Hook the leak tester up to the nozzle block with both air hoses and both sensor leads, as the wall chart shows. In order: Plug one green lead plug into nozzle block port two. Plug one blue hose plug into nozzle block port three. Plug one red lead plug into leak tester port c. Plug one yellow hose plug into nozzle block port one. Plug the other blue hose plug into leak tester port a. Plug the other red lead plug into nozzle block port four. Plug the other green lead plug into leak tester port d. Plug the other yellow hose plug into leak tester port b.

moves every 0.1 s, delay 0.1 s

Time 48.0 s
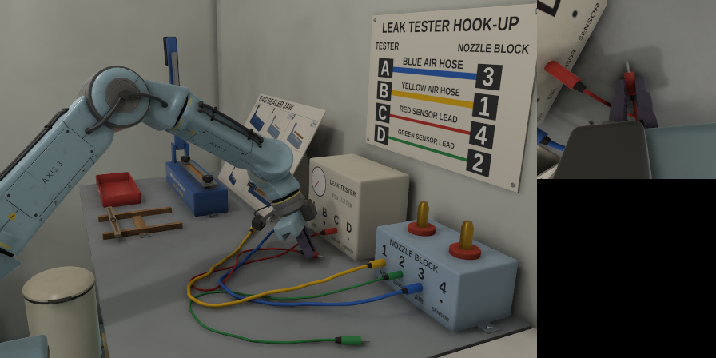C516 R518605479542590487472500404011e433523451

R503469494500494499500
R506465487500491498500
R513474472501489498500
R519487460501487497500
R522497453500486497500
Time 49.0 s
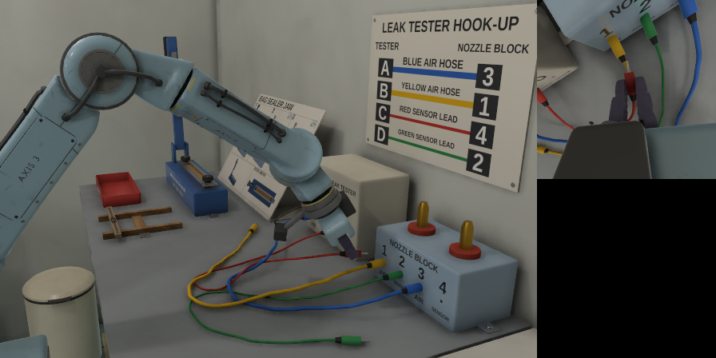C516 R534590445551586508513501401011e439509420

R520500455500487497500
R520502455500487497500
R519508460500488498500
R520515464501490498500
R516519476501493499500
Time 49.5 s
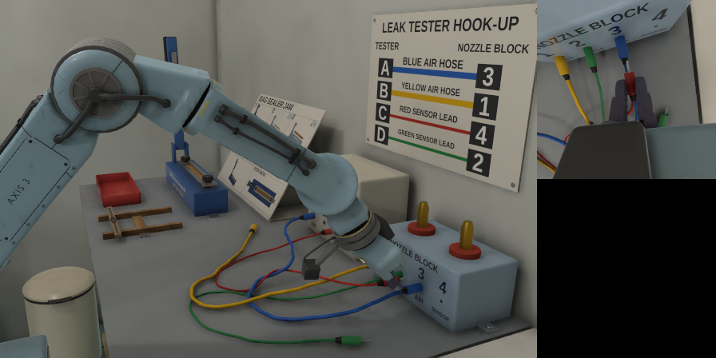C516 R545592422552583520535500407011e447511396

R510519486500497499500
R505512496
R502506498
hold
hold
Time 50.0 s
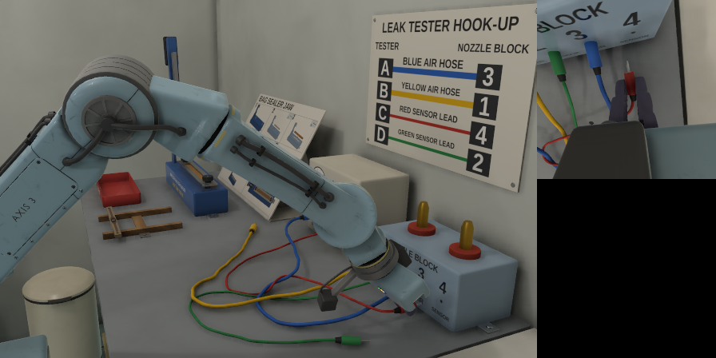C516 R549599417552582523539500408011e453517387

hold
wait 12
R504498498
R509496497499499501500
R512496498499499502500
R513497500
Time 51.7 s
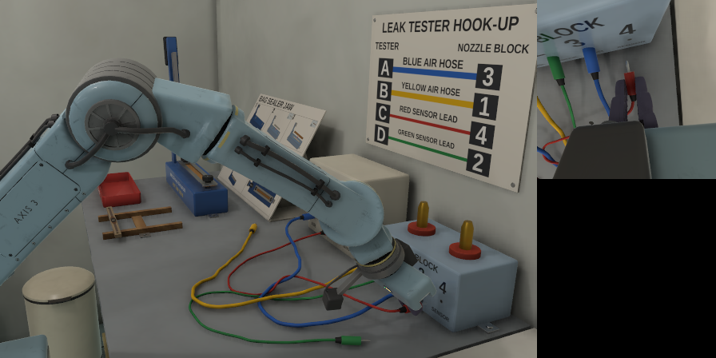C516 R551598416551583522540500408011e454518387

R511498501
R509499503
R508499504
R508501504
R508500503
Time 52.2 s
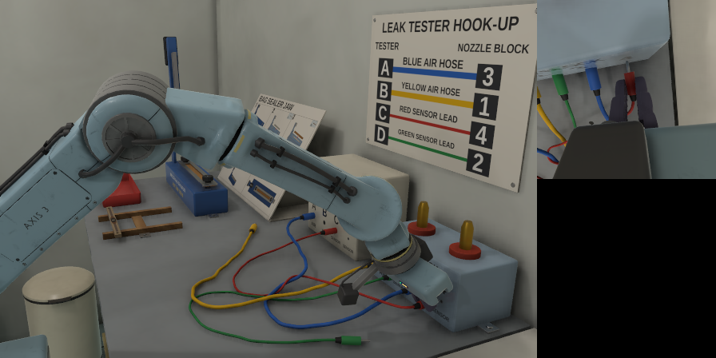C516 R556597417550584522540500408011e458522389

R512500505
R515500506
R517500507
hold
hold
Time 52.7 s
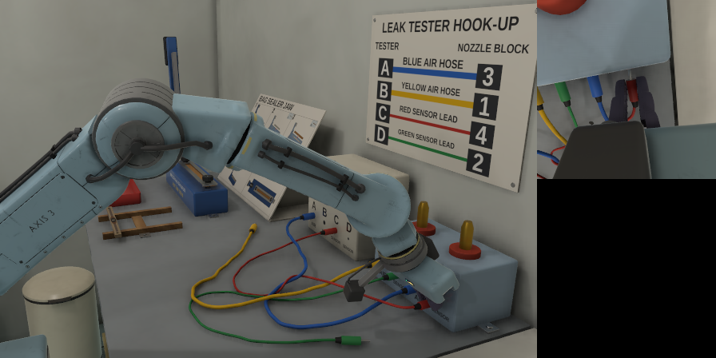C516 R559597418549585521540500408013e460524390

R499500501
R494500499
hold
R496500500
hold
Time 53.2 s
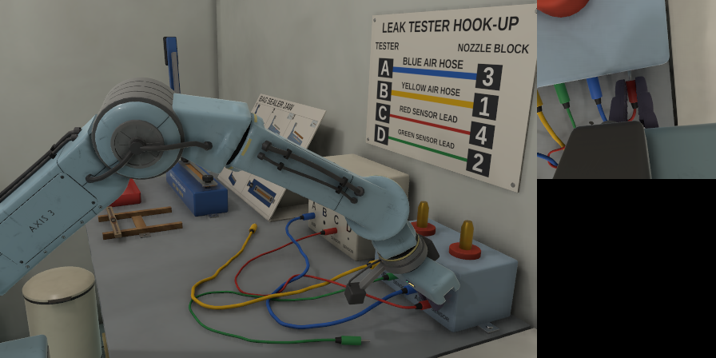C516 R559597418550584522540500408012e460524390

hold
R493500499
R485501498501500499500
R482501498
R484503501500500499500
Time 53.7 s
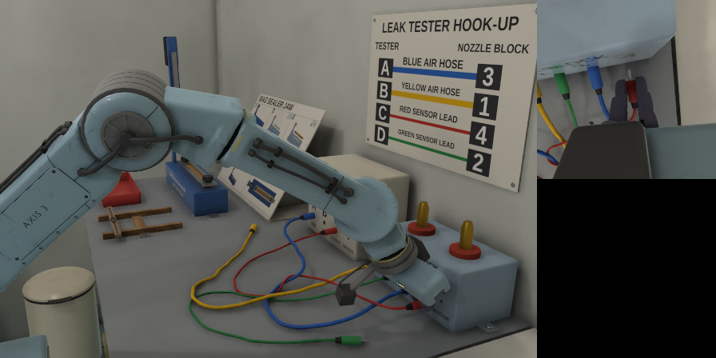C516 R555597418551583523540500408012e458521389

R490502503
R496501501
hold
hold
R505498498
R509497497
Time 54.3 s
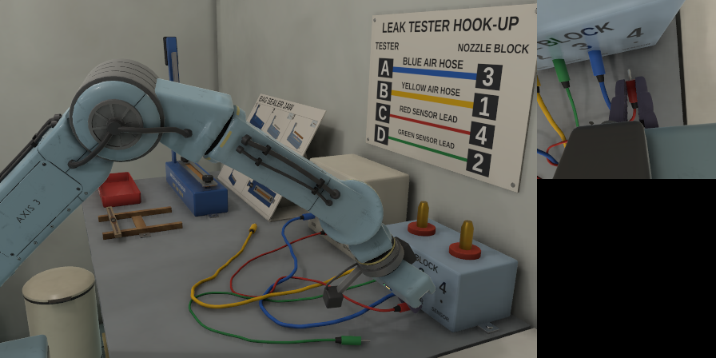C516 R551598418552583522540500408012e455518389

R511498497500500501500
R511499499
R510499501
R508499502
R508500503
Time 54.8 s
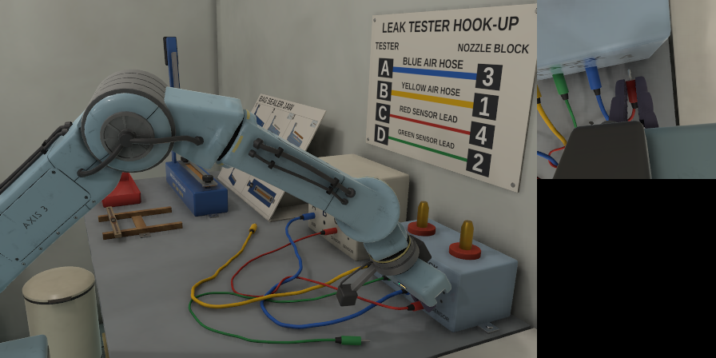C516 R556597418551583522540500408012e458521389

R508500503
R507500503
R507500502
R506500503
hold
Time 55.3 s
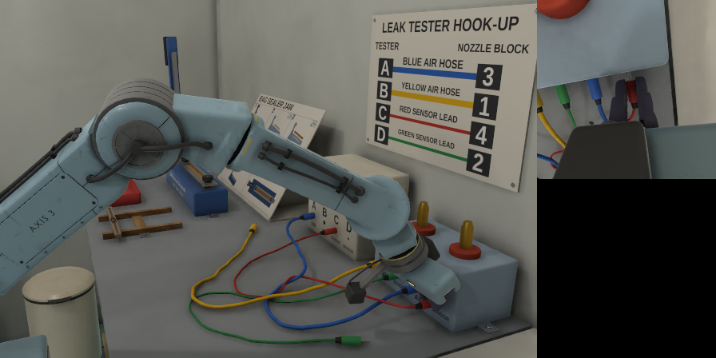C516 R560597419550584522539500408012e460524390

hold
hold
R501500502500500500510
hold
hold
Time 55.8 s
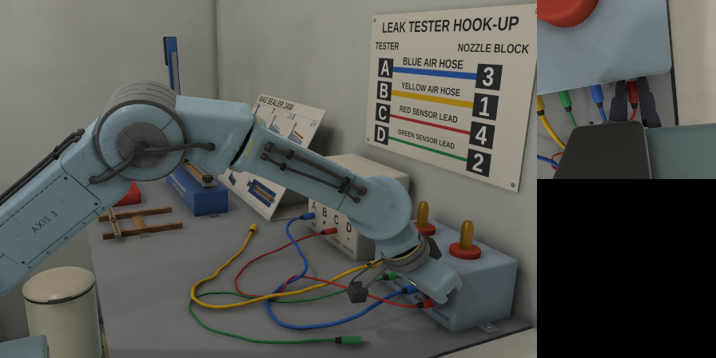C516 R560597419551583522539500408018e461524391

hold
R498499500501500499500
R495500499
R494500498
R495501498
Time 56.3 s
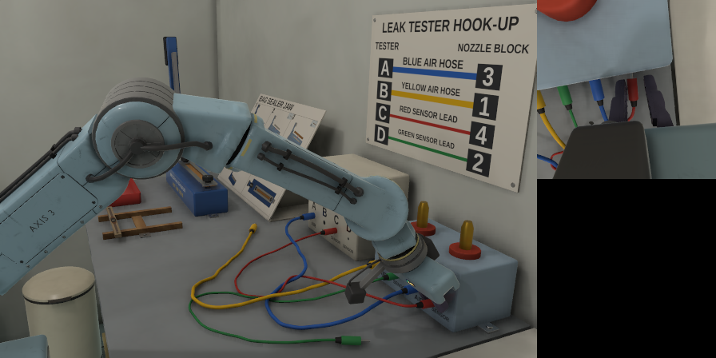C516 R559597419551583523539501408022e460524390

R497500497500499499500
hold
R500500499500500500500
hold
hold
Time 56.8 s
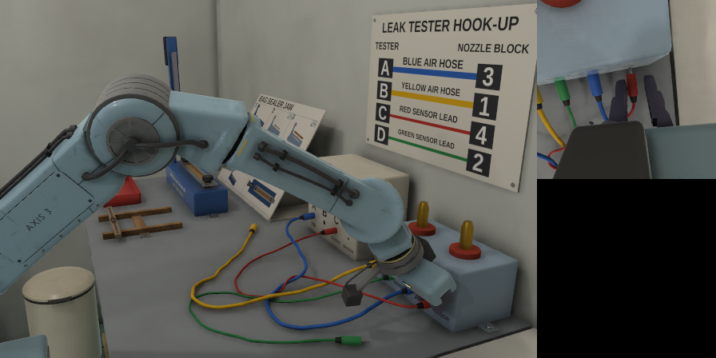C516 R558597418552582523540500408022e459522389

R500500499500500500478
hold
hold
hold
hold
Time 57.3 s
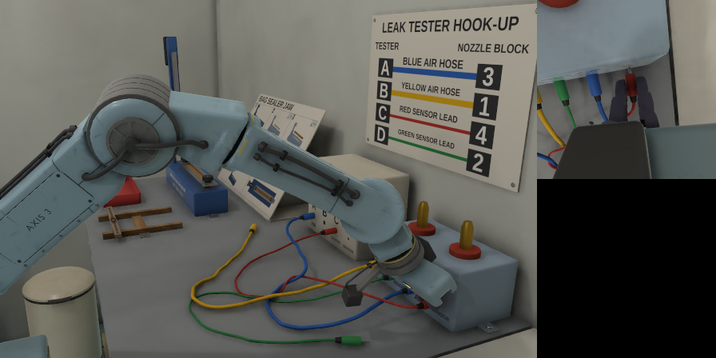C516 R558597418552582523540500408012e459523389

hold
R499500501
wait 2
R503500502499500501500e503504499
R506500503499500502500e506507501
R509500504
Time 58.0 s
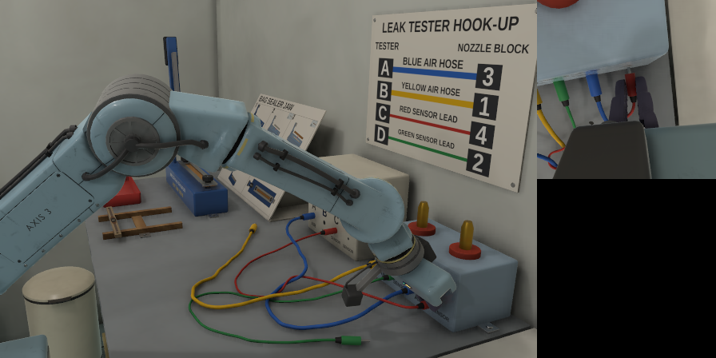C516 R558597418552583522539500408012e459523389

R509501505500499500500
R509501505
R505501504
R501500502
R498501500
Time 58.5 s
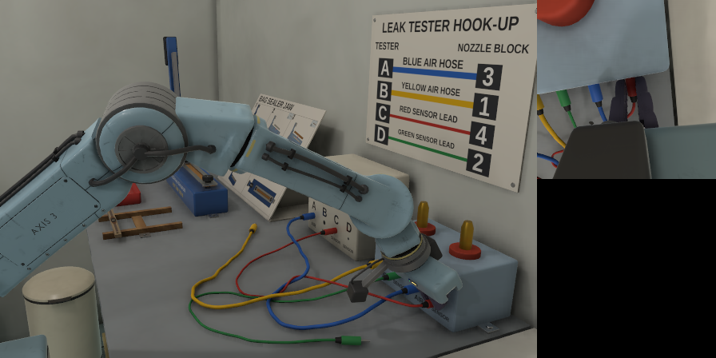C516 R560597419550584521539500408012e461525390

R497500500
hold
hold
R497500500500500501514
hold
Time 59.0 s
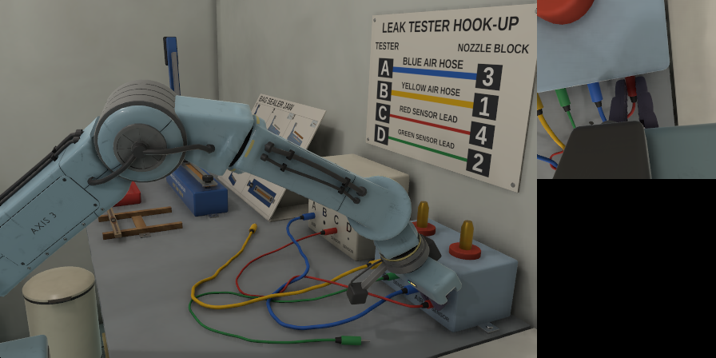C516 R560597419551583522539500408012e460524389

hold
hold
R497497500
R492489500
R484481497500501500500
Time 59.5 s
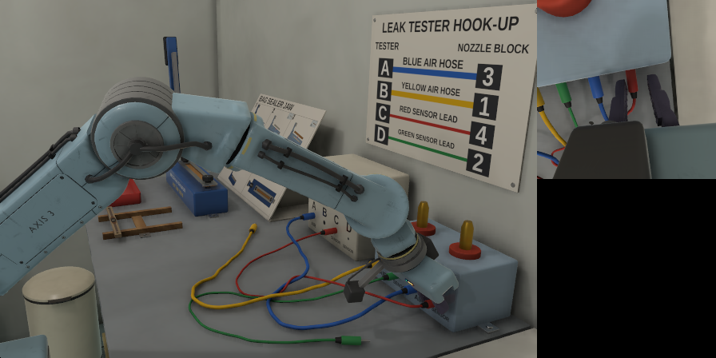C516 R558596419550584522539500408026e460523389

R474476493500505500500
R465478491500510500500
R459486491500514501500
R456497490500517501500
R455503490500518501500
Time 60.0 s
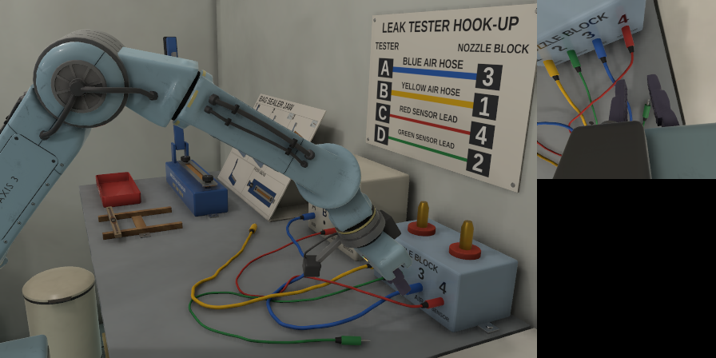C516 R541587414553584513524500403026e445509392

R457507491500518501500
R459510491500517501500
R465510493500514500500
R474509494499511500500
R485506496499507501500
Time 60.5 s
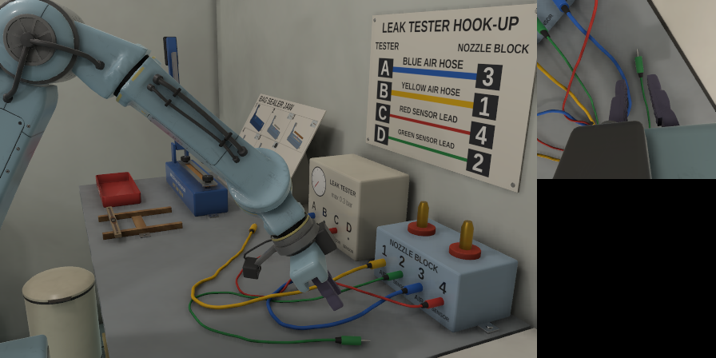C516 R520591410554584497494501400026e428499404

R494503499
hold
hold
hold
R504506499500499500500
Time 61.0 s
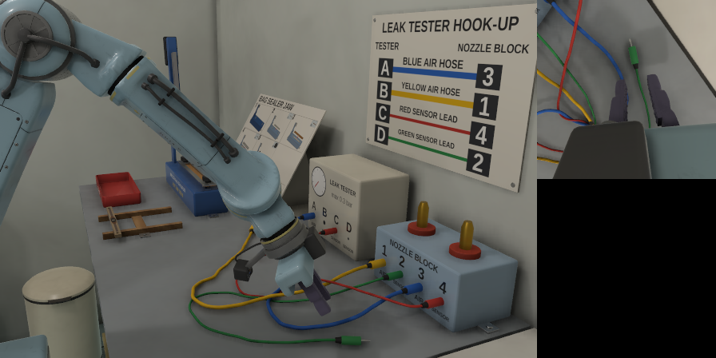C516 R517592409553585495490500401026e426499407

R508512498500497500500
R513518497500497500500
R514521497500497500500
R514520498500497500500
R511516499
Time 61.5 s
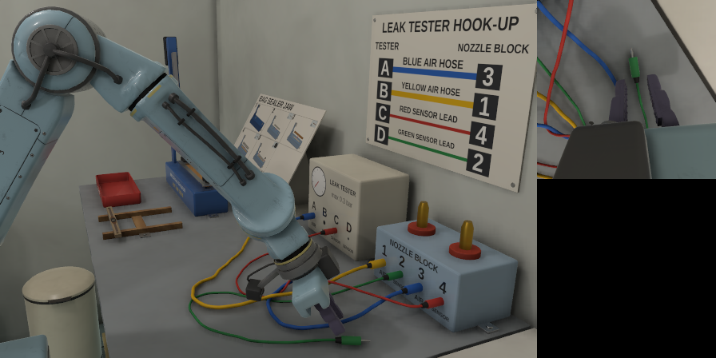C516 R523600408553585497494500400026e433502406

R508514500
R507512500
R504506499
hold
hold
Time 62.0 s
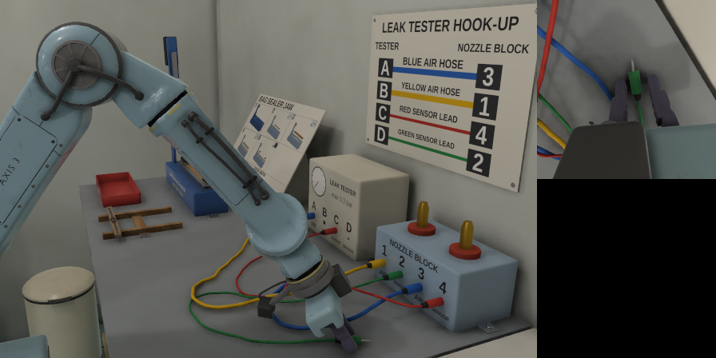C516 R527606408553585498495500400026e440507406

R500500500500500500474
hold
hold
hold
hold
hold
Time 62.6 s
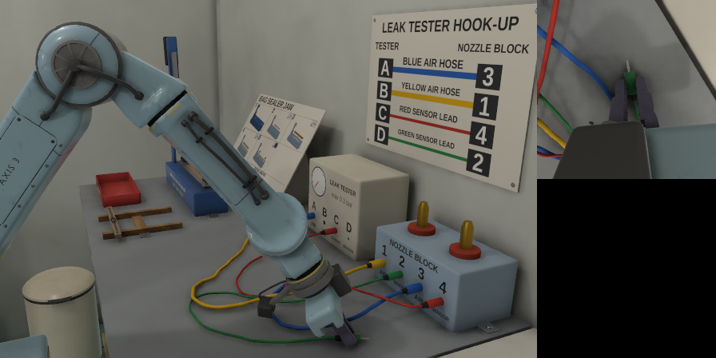C516 R527606408553585498495500400012e440507406

R500499500
R500490500500499500500
R500479501500498500500
R499468506500497500500
R499465514500495500500
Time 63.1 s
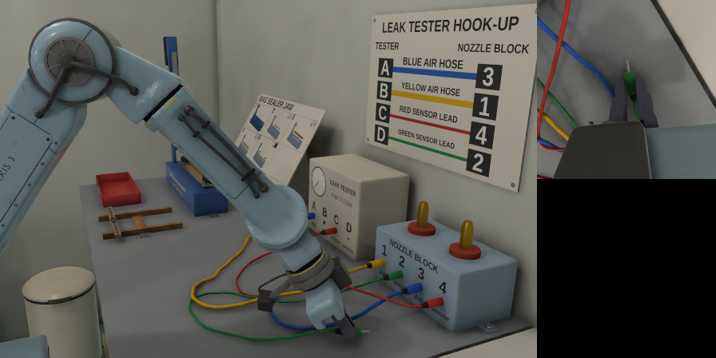C516 R527601408553584498497500400012e437505404

R498473530500493500500
R497486544500491500500
R496495553500490500500
R496499553500491500500
R496500555500491500500
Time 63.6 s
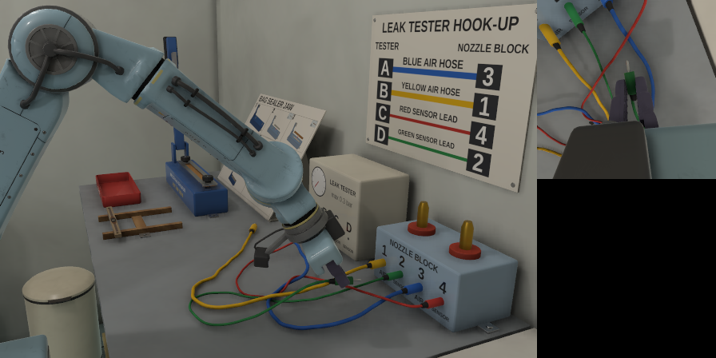C516 R525590425553584506510500401012e432502406

R496500555501491500500
R496499554501491500500
R496501552500491500500
R495501554500490499500
R496502553500491500500
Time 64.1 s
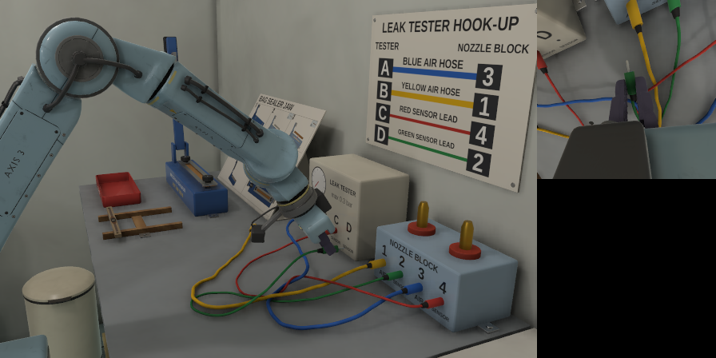C516 R523590455551585515527500404012e433505417

R497508549500492500500
R499515542500493500500
R500518528
R502517516
R501510507
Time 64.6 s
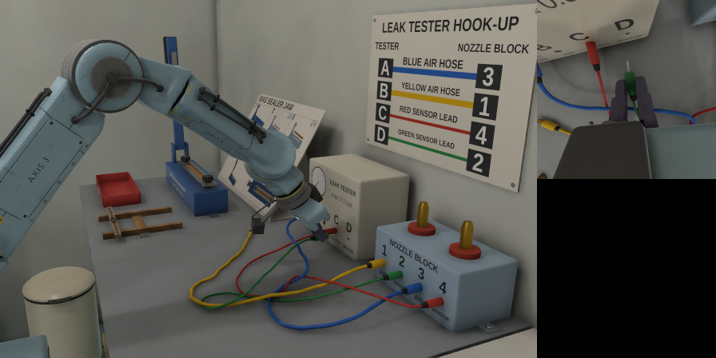C516 R522596478549585521539500408012e437512428

hold
hold
R500500500500499500500
hold
hold
